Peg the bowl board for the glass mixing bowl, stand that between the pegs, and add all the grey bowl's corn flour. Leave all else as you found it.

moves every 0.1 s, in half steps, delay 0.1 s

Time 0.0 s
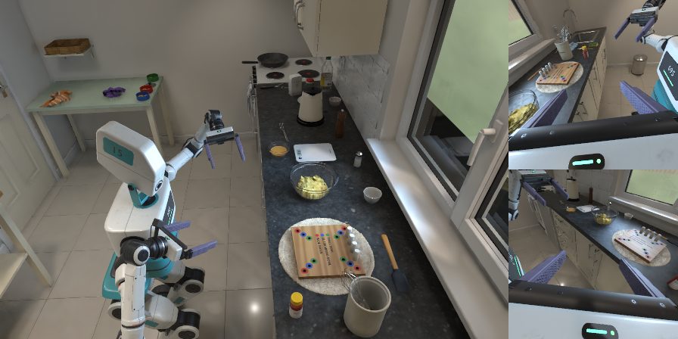C538 R441733456558546568574504433128e394763367 L460727553528542414405504471128e403760633

hold
R500496500 L500496500
R500488500e500488500 L500488500e500488500
R500476500e501478501 L500478500e497476500
R500466500e504468501 L500466500e497464500
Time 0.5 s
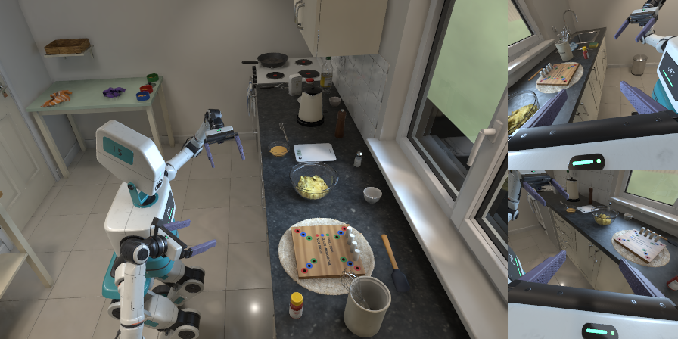C538 R441730456558546568575504433128e394760367 L460724553528542414405504471128e403757633

R500458500e497454497 L500456500e503458497
R500450500e484444494 L500450500e508456497
R500450500e490446496 L500452500e505456497
R500454500e500454500 L500454500e501456499
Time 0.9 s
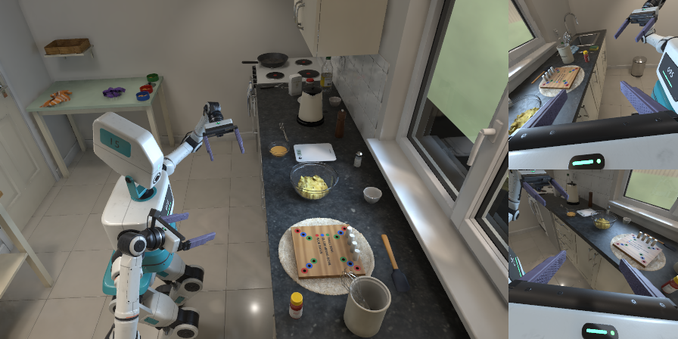C538 R441719456558546567574504433128e392749367 L460714553528543414405504471128e405747633

R500458500e504460501 L500458500e497456500
R500456500e500456500 L500456500e500456500
R500458500e501460501 L500458500e500458500
R500456500e500456500 L500456500e500456500
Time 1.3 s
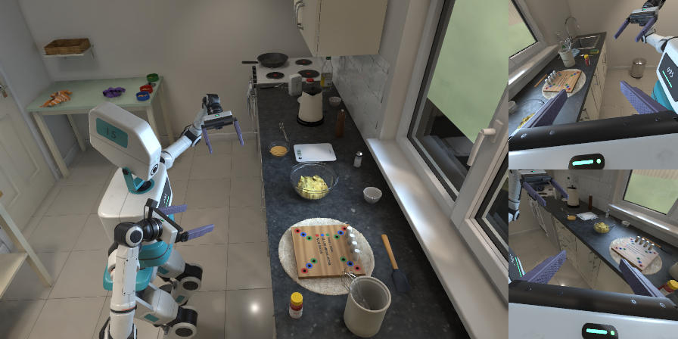C538 R441710456558546568574504433128e392739367 L460704553528543414405504471128e405738633

R500458500e500458500 L500458500e500456500
R500460500e500458500 L500458500e500460500
R500466500e504468501 L500466500e497464500
R500464500e504466501 L500466500e497464500
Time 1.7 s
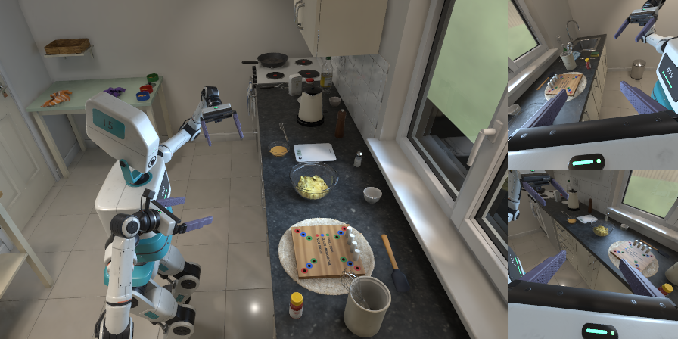C538 R441701456558546568574504433128e392730367 L460696553528543414405504471128e405729633

R500462500e500462500 L500462500e500462500
R500464500e499464499 L500464500e501464499
R500468500e501468501 L500468500e500468500
R500466500e501468501 L500466500e500466500
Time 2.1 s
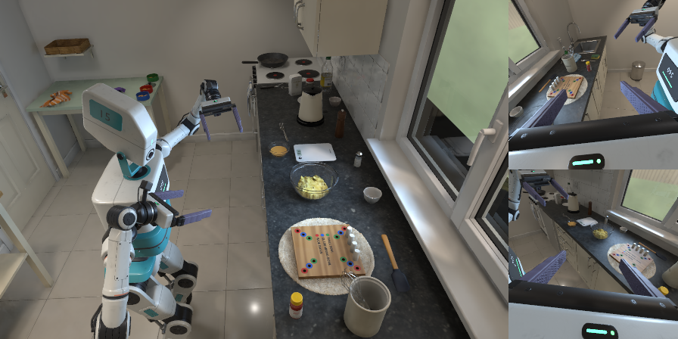C538 R441693456558546568574504433128e392723367 L460688553528543414405504471128e404721633

R500468500e510474504 L500470500e493464502
R500478500e516484506 L500480500e490470505
L500490500
hold
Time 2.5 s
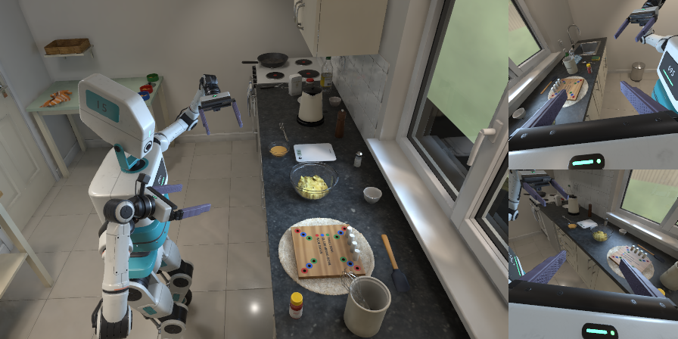C538 R441689456558546568574505433128e395719368 L460683553528543414405504471128e403715634

hold
hold
L500500500
hold
B506500497
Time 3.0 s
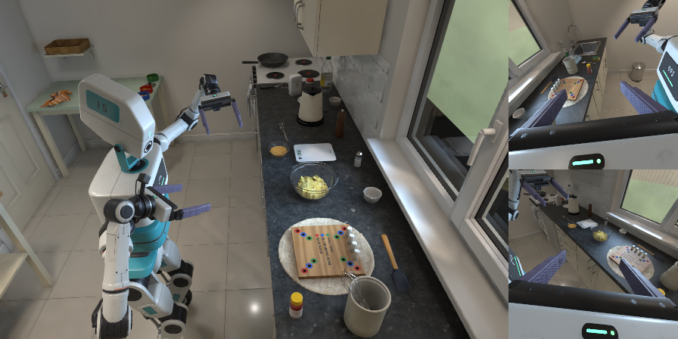C538 R441689456558546568575504433128e394719367 L460683553528542414405504471128e403716633

B519500491
B533500484
B545499479
B554498475
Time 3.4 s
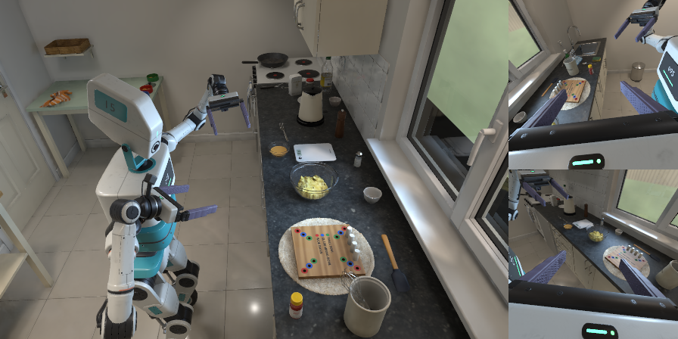C538 R451688453561546565571504430128e401719366 L474683549525542413403504475128e422716632

B559498472
L503500497 B560499471
B557499472
B551499475
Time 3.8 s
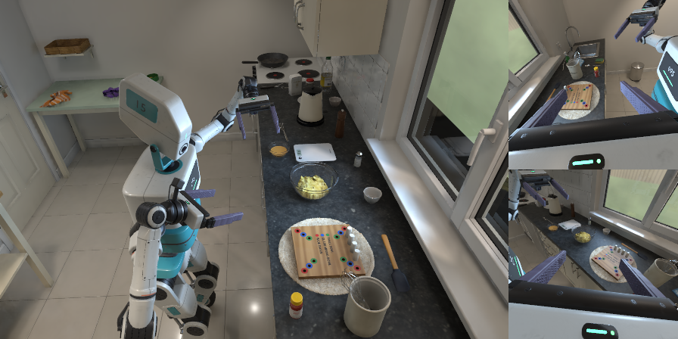C538 R473689445566546560565504424128e415719363 L505683538517543411402504483128e459716625

L497498500 B542499479
B531499485
B517499492
R496498502 L495498503
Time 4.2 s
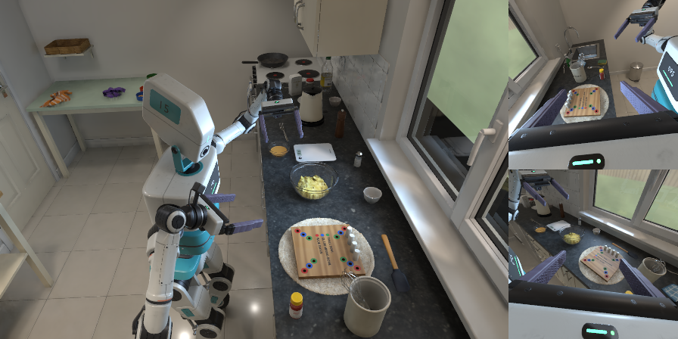C538 R485689439569546556562505421128e423719360 L521683531512543410401504488128e479716620

hold
hold
hold
hold
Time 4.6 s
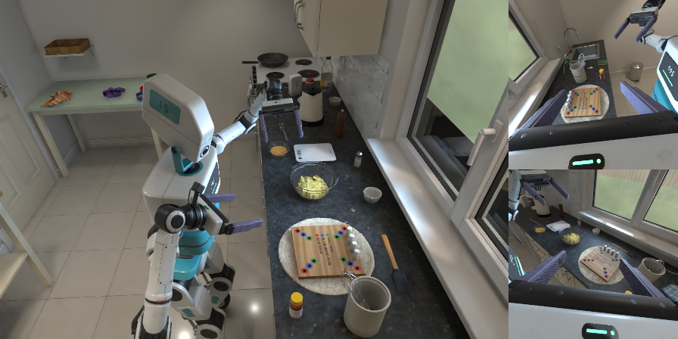C538 R484688439569546556562504421128e422719360 L520683531513542410401504488128e478716620

hold
hold
R510508506501500501493
R524518516502498504473
R541530529505496507500
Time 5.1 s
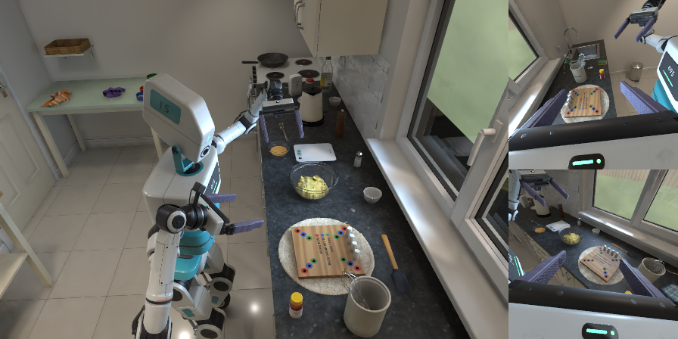C538 R486690440568546557562506422128e422718360 L520683531513542410401504488128e478716620

R559542536506494508460e514498502
R572554545506494511466e553514507
R581558551508496512468e588528519
R585560555505498512500e596528527
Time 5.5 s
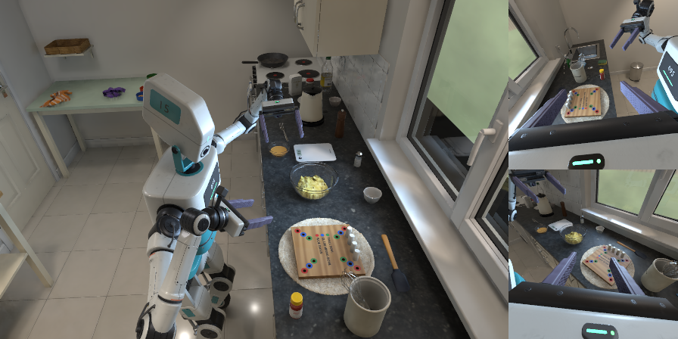C538 R499700448562549561564513425067e433721362 L520683531513543410401504488128e478715620

R585560555502502513484e594526533
R585560552501508511500e592526541
R586562550498512511490
R589560550495516512500
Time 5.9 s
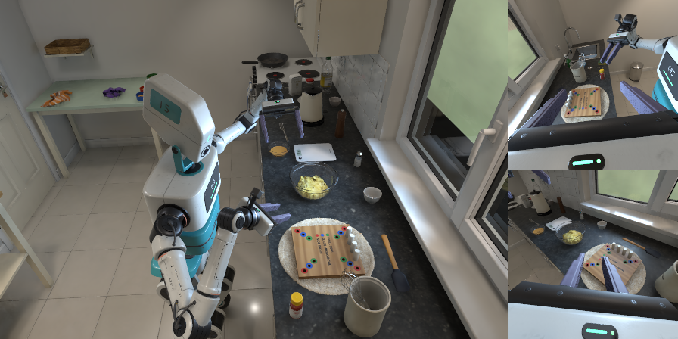C538 R518713460558554561561521423033e453726370 L520683531513543410401504488128e478715620

R591560549492518512496
R590560546489524512500
R592560544487528512500
R592558544482532511500
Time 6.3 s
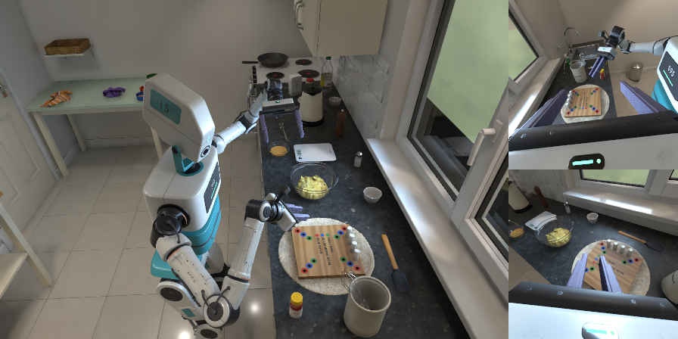C538 R538727470561564548547521414028e472727385 L520683531513543410401504488128e478715620

R592558544479536511500
R592558544478538513500
R589556542479536511500
R586554536481532510500
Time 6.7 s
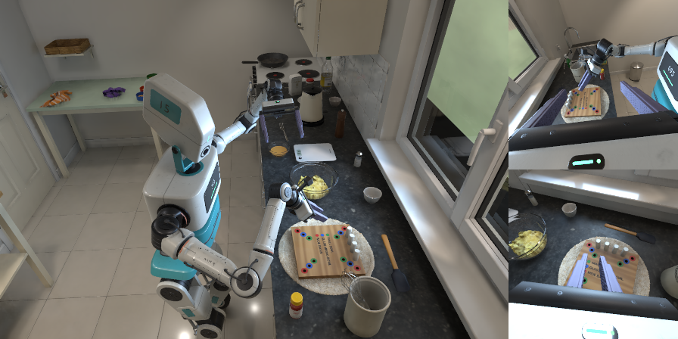C538 R558740479562575521521510403028e488722408 L520683531513543410401504488128e479715620

R581554529485528508500
R572554521489518503500
R562550512494510500500
R546538506
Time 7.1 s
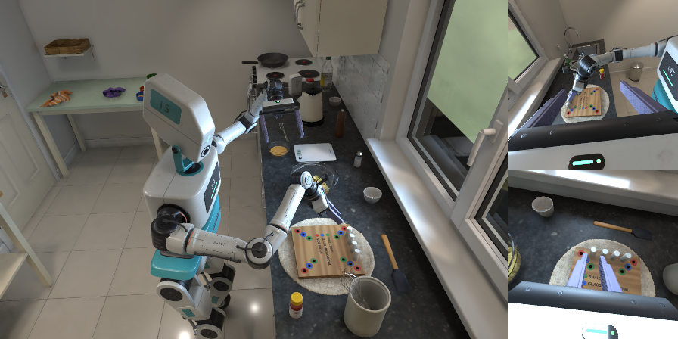C538 R575752485560580503504500400028e493720426 L520683531513543410401504488128e478715620

R531526504
R516514503
R504504501
hold
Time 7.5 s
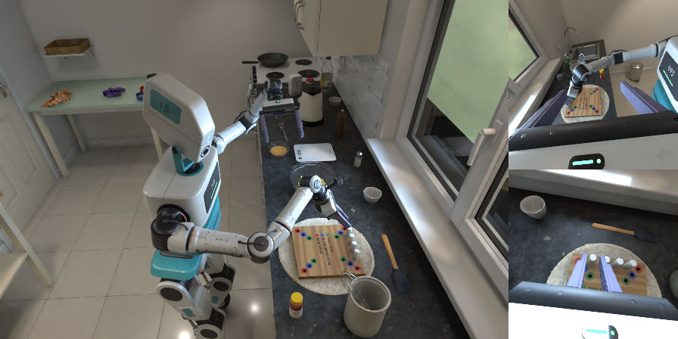C538 R580757485560580502503500400028e493721428 L520683531513543410401504488128e478715620

hold
R501510499
R503522497
R510534498
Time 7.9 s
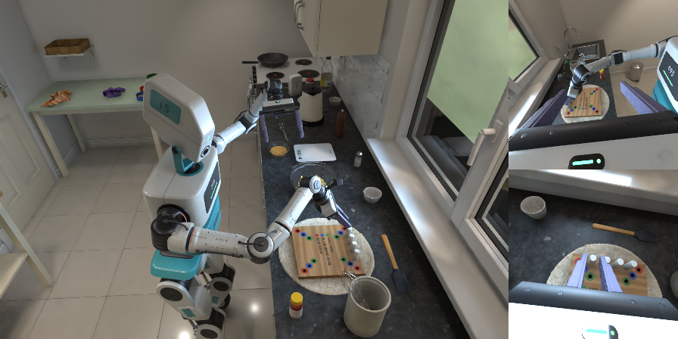C538 R580758485560580502503500400028e493722428 L520683531513542410401504488128e478715620

R517542499
R520544502
R521542500
R516534501
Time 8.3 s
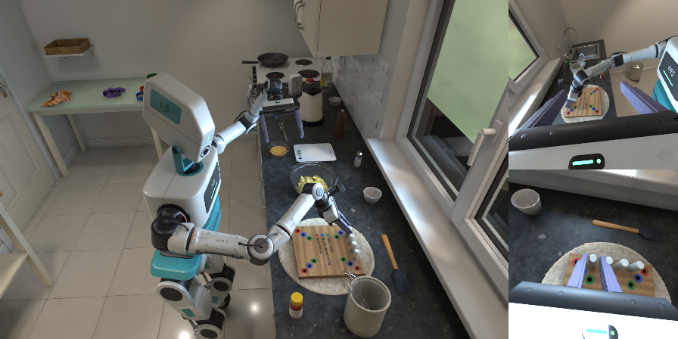C538 R584767485560580502503500400028e492726430 L520683531513543410401504488128e478715620

R508522500
R503510500
hold
hold
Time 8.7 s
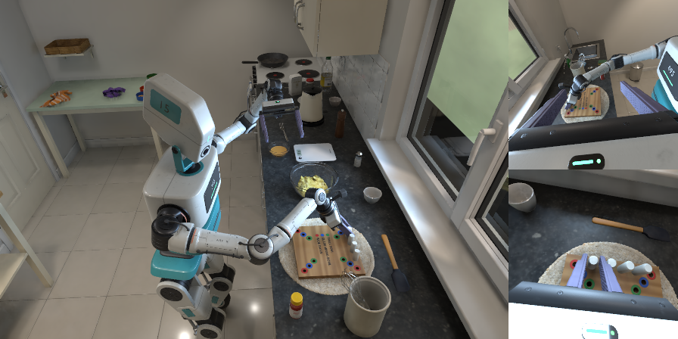C538 R586771485560580502503500400028e492727431 L520683531513542410401504488128e478715620

R500500500500502500472
hold
hold
hold
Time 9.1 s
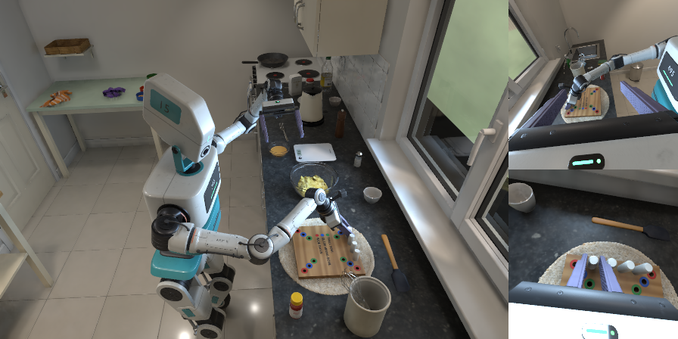C538 R586771485560580502502500400021e492727431 L520683531513542410401504488128e478715620

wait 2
R500496500
R500486500
R499474499
R486468498
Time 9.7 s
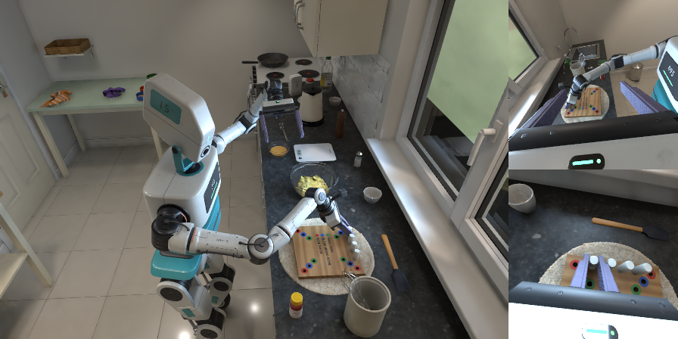C538 R586769485560580502502500400020e493725431 L520683531513542410401504488128e478715620

R466466499
R436472502
R415484502
R405496507
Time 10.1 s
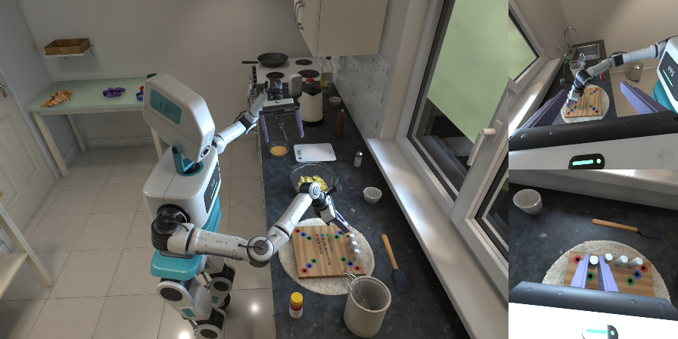C538 R576763485561579502502500400021e491726423 L520683531513542410401504488128e478716620

R403500510
R401500511
R403502510
R411504509
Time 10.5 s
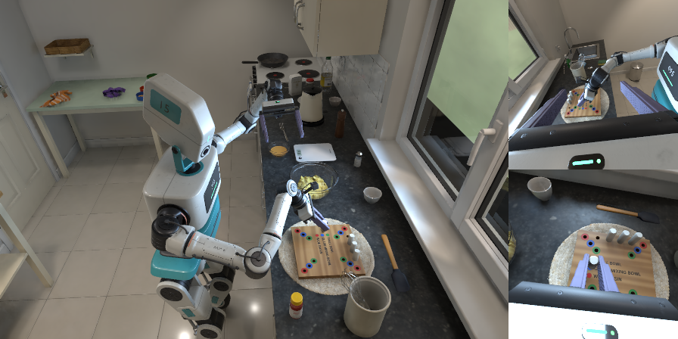C538 R555762487561579502503500400021e489729417 L520683531513542410401504488128e478716620

R423508509e500494492
R449518506e501490493
R478522504e498504496
R492516503
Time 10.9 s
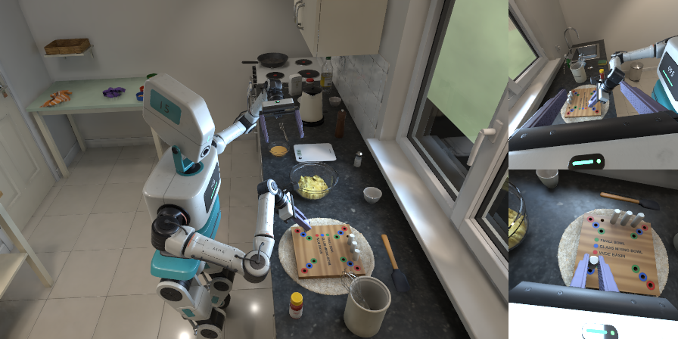C538 R541764489561579501502500400021e489729416 L520683531513542410401504488128e479716620

hold
R499502501
hold
hold
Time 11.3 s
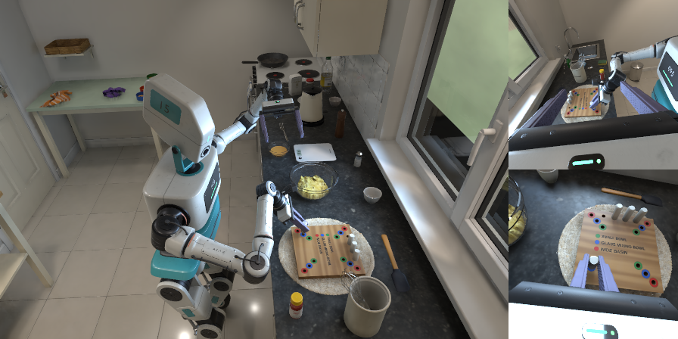C538 R540766489560580501502500400021e489730416 L520683531513542410401504488128e479716620

hold
R500504500
R501508499
R500512497
R499514499
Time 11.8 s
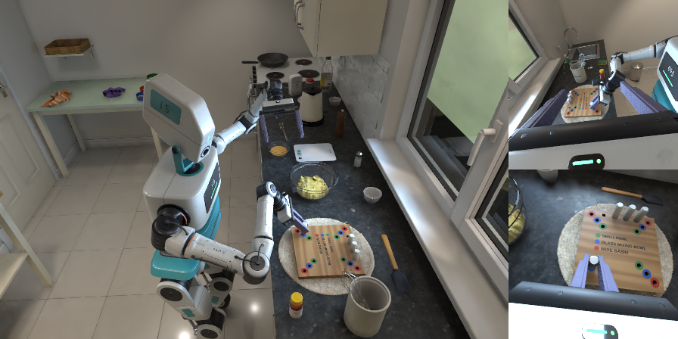C538 R540768489560580502502500400021e488731415 L520683531513542410401504488128e479716620

R500514500
R501512499
hold
hold
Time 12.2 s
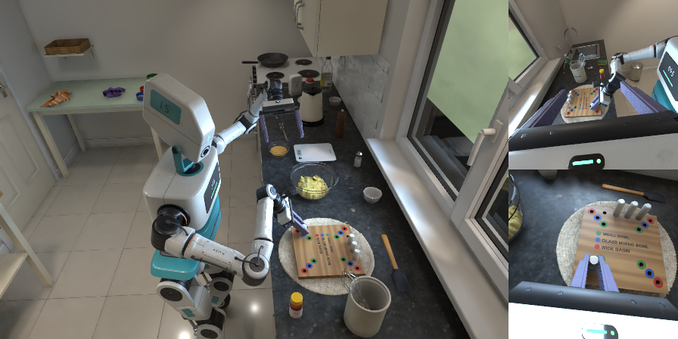C538 R540770489560580502503500400021e488732415 L520683531513542410401504488128e479716620

R500502500
hold
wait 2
R500504500
R500506500
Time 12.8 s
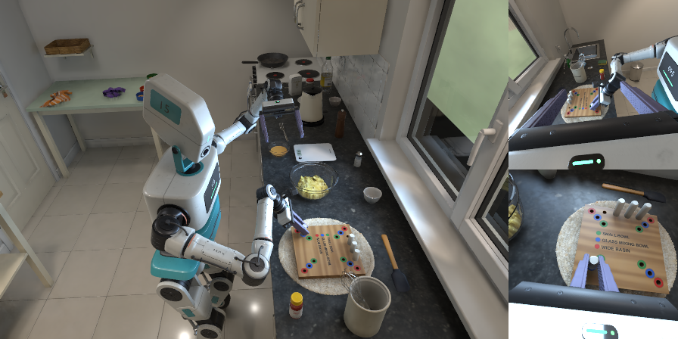C538 R540770489560580502502500400021e488732415 L520683531513542410401504488128e479716620

R500508500
R500508500500500500510
R501506499500500500507
hold
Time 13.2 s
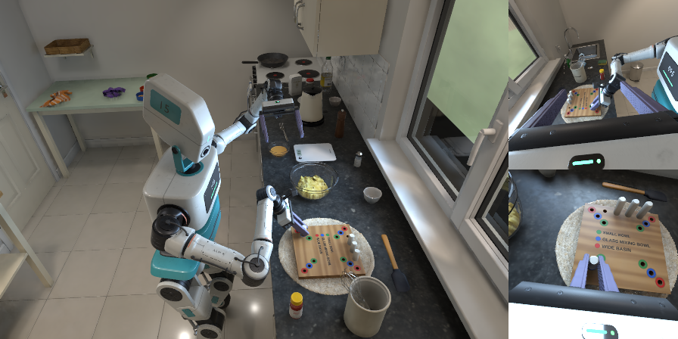C538 R540771489560580501502500400021e488733415 L520683531513542410401504488128e479716620

R500502500
R497496500
R496484502
R494470500
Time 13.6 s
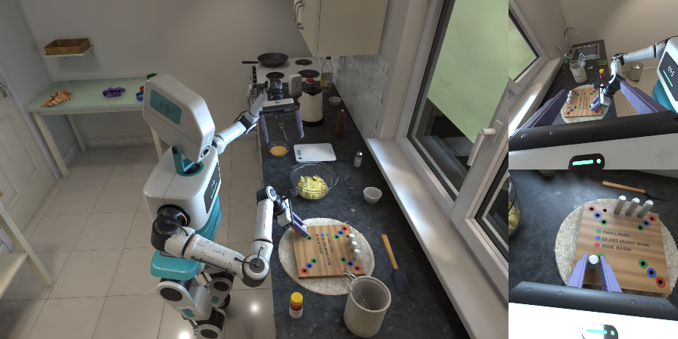C538 R540771489560580501502500400028e488732415 L520683531513542410401504488128e479716620

R490454499e511456497
R491444498e512442492
R523454489499500499500
R560474481500500497500
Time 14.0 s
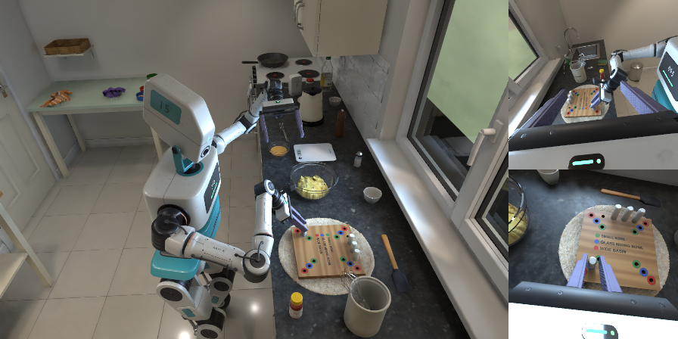C538 R539761489561579502503500400028e490723414 L520683531513542410401504488128e479716620

R586490472501500496500
R596498470501498493500
R599500470501498493500
R599500470501500493500
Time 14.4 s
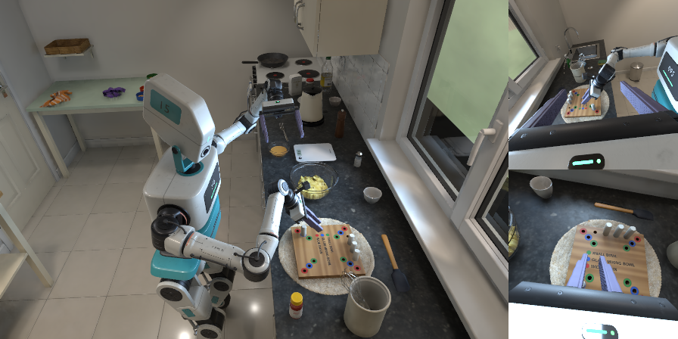C538 R558759482563578502503500400028e489722412 L520683531513543410401504488128e479716620

R595498472501500493500
R585500474500500494500
R564500482500500494500
R541500491
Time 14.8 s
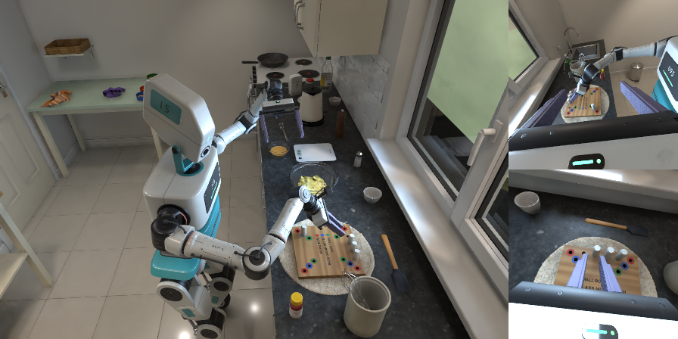C538 R577759476566575501502500400028e490721415 L520683531513543410401504488128e479716620

R518500495
hold
R500500500
hold
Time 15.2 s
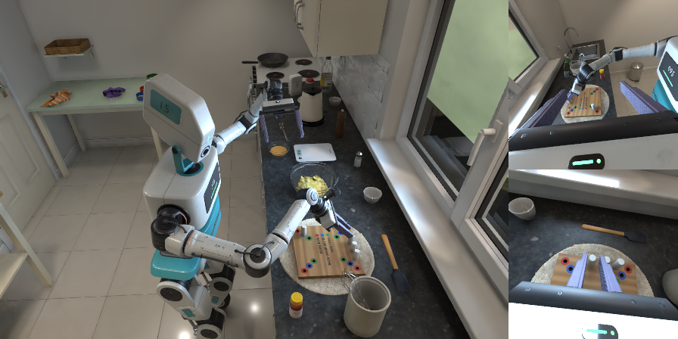C538 R581759475567574502503500400028e490721415 L520683531513542410401504488128e479716620

R501502501
R507514501
R513526501
R518540500
R523546502
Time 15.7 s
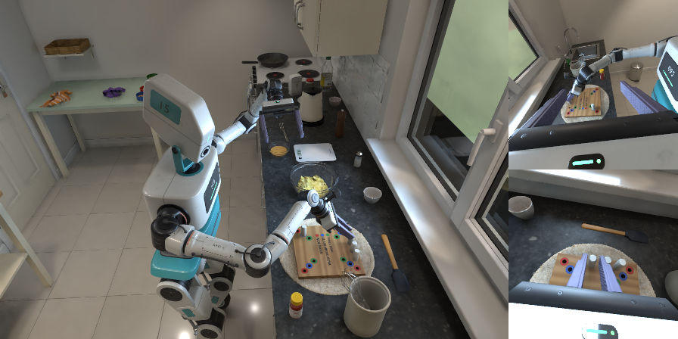C538 R583763475567575502503500400028e491723417 L520683531513542410401504488128e479716620

R518540500
R511528499
R506514500
hold
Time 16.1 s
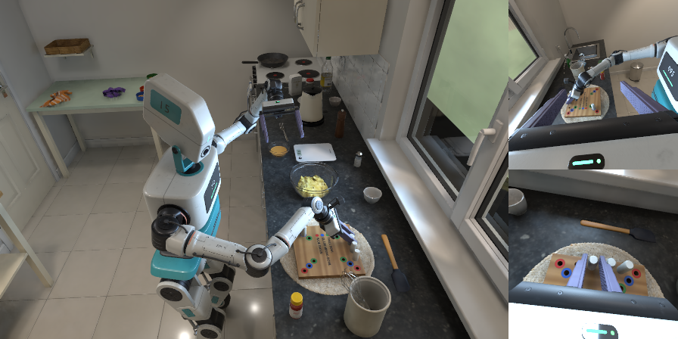C538 R586771475567575502503500400028e491726419 L520683531513543410401504488128e479716620

R500500500
R499500499500500500472
hold
hold
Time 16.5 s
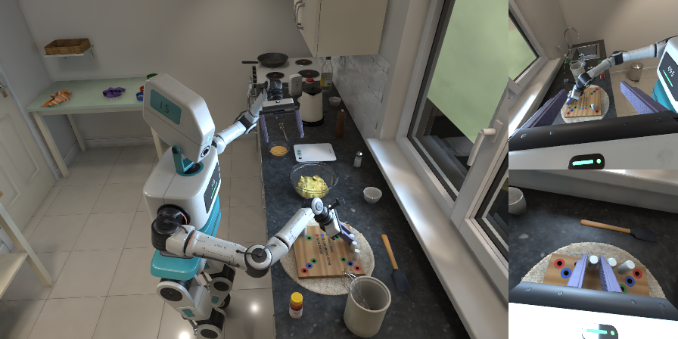C538 R586771475567574502503500400028e491726419 L520683531513542410401504488128e479716620

hold
hold
hold
R500498500
R500486500
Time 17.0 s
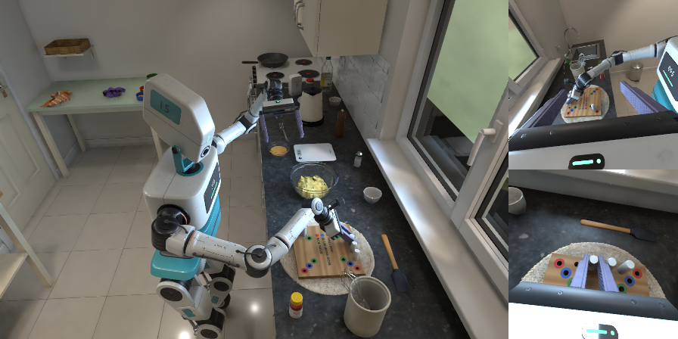C538 R586771475567574502503500400020e491726419 L520683531513542410401504488128e479716620

R500474503
R493468517
R484470536
R475480558
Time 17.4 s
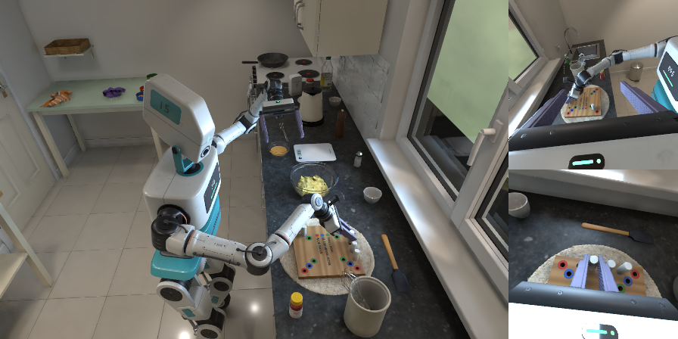C538 R585765479567574502503500400020e491723421 L520683531513543410401504488128e479716620

R471494563
R477506549
R488512529
R495510512
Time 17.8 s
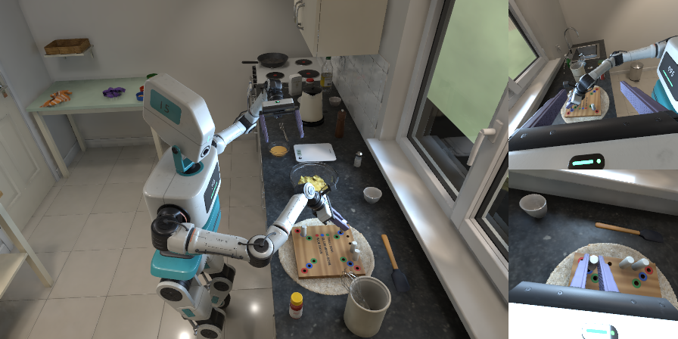C538 R580765490567574502503500400020e493723427 L520683531513542410401504488128e479716620

hold
hold
R499504501
R499508501
R500512500
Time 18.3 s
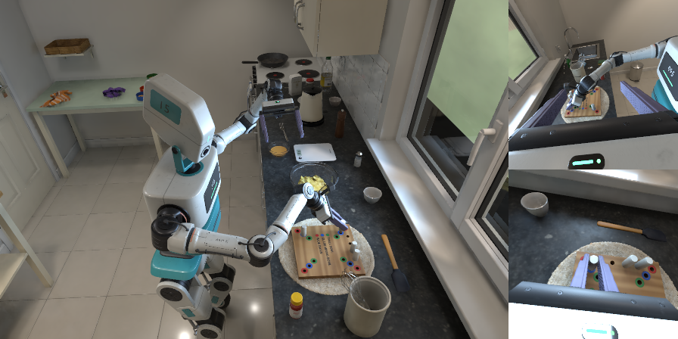C538 R580767490567575502503500400020e492724427 L520683531513542410401504488128e479716620

R500512500
R500512500
R500512500
hold
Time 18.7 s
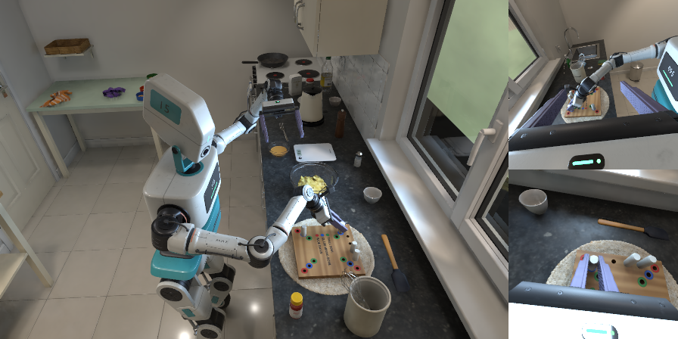C538 R580769490567574502503500400020e492726427 L520683531513542410401504488128e479716620

hold
hold
R500504500
R500508500
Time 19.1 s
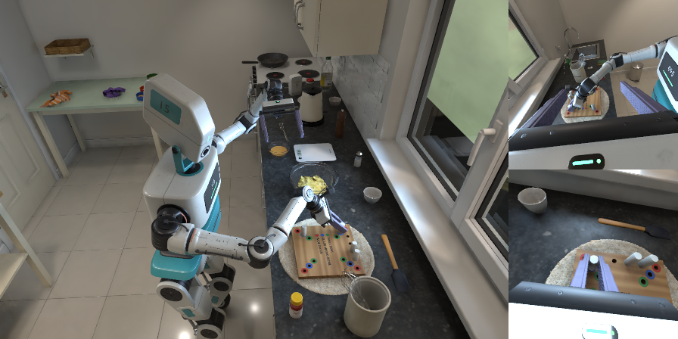C538 R580770490567574502503500400020e492726427 L520683531513542410401504488128e479716620

R500510500
R500508500500500500510
R500504500500500500507
hold
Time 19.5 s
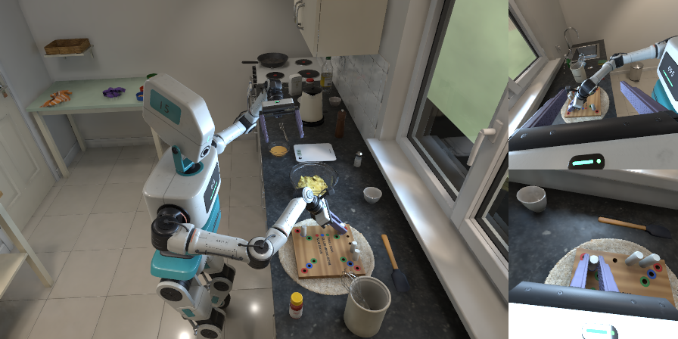C538 R580771490567574502503500400020e492726427 L520683531513542410401504488128e479716620

hold
R500498500
R497486500
R493470499
